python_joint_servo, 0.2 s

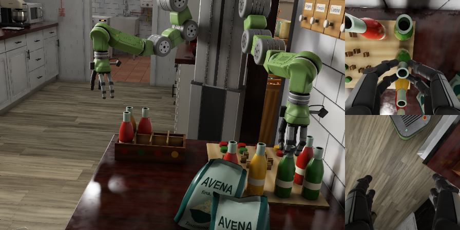R joints 24 -32 85 55 127 138 42, 419 -349 165, 0 0 -100, 49 87 0, 126, tips 18 -74 147, 18 74 147, -18 74 147, -18 -74 147. L joints 32 33 40 25 138 121 -48, 566 502 169, 0 0 -100, 90 44 0, 17, tips 18 17 146, 18 -16 147, -18 -16 147, -18 16 147. Torso joints 834. Base. Camera 1609 632 604, -84 -43 -33, -48 88 6
right.servo_j([0.425, -0.559, 1.487, 0.961, 2.221, 2.414, 0.737])
right.gripper.move(0.126)
right.move_thumb(0.018, -0.074, 0.147)
right.move_index(0.018, 0.074, 0.147)
right.move_middle(-0.018, 0.074, 0.147)
right.move_ring(-0.018, -0.074, 0.147)
left.servo_j([0.561, 0.584, 0.696, 0.429, 2.415, 2.116, -0.831])
left.gripper.move(0.017)
left.move_thumb(0.018, 0.017, 0.146)
left.move_index(0.018, -0.016, 0.147)
left.move_middle(-0.018, -0.016, 0.147)
left.move_ring(-0.018, 0.016, 0.147)
torso.move(0.834)
base.move(0.000, 0.000, 0.000)

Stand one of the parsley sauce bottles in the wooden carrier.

left.servo_j([0.560, 0.585, 0.677, 0.436, 2.428, 2.094, -0.817])
left.gripper.move(0.009)
left.move_thumb(0.018, 0.013, 0.146)
left.move_index(0.018, -0.011, 0.147)
left.move_middle(-0.018, -0.011, 0.147)
left.move_ring(-0.018, 0.011, 0.147)
